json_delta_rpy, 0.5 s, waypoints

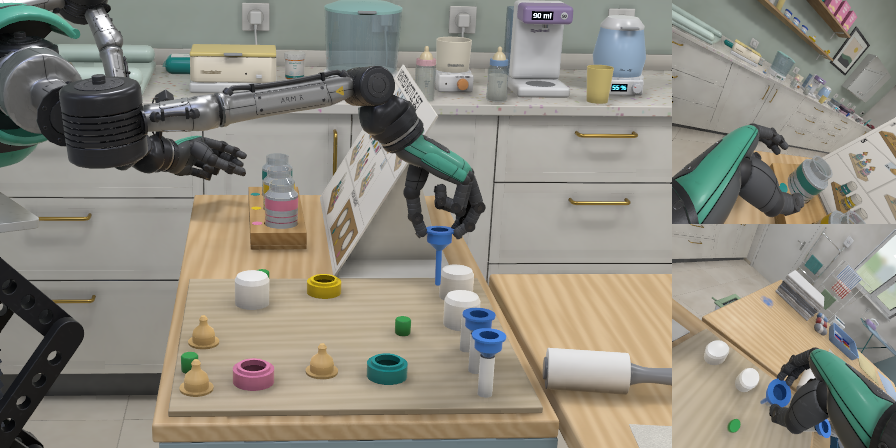R 420 -651 167, 1 -1 -100, 87 -50 1, 33, tips 15 23 124, 24 72 125, 6 71 125, -10 40 60, -21 40 54. L 504 -4 89, 80 -48 -36, -51 -86 -1, 66, tips 15 -6 124, 24 -87 126, 6 -87 125, -10 -40 66, -22 -39 60. Base. Camera -542 -1703 642, 57 76 -32, 80 -59 2

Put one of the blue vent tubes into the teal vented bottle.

{"right": {"position": {"x": 5.4, "y": 130.6, "z": 10.6}, "rotation": {"roll": 0.1, "pitch": 0.1, "yaw": 0.0}, "grip": 0.20, "thumb": {"thumb_x": 0.0, "thumb_y": 2.1, "thumb_z": 0.4}, "index": {"index_x": 0.0, "index_y": -2.0, "index_z": 0.0}, "middle": {"middle_x": 0.0, "middle_y": -1.5, "middle_z": 0.0}, "ring": {"ring_x": 0.1, "ring_y": 1.3, "ring_z": 0.4}, "little": {"little_x": -0.2, "little_y": 0.3, "little_z": 0.6}}, "left": {"position": {"x": 0.0, "y": -0.2, "z": 0.4}, "thumb": {"thumb_x": 0.1, "thumb_y": 0.3, "thumb_z": 0.0}, "index": {"index_x": 0.0, "index_y": -0.2, "index_z": 0.0}, "middle": {"middle_x": 0.0, "middle_y": -0.2, "middle_z": 0.0}, "ring": {"ring_x": 0.0, "ring_y": -0.1, "ring_z": -0.5}, "little": {"little_x": 0.3, "little_y": 0.0, "little_z": -0.4}}, "base": {"forward": -0.1, "left": -0.1, "turn_left": 0.0}}
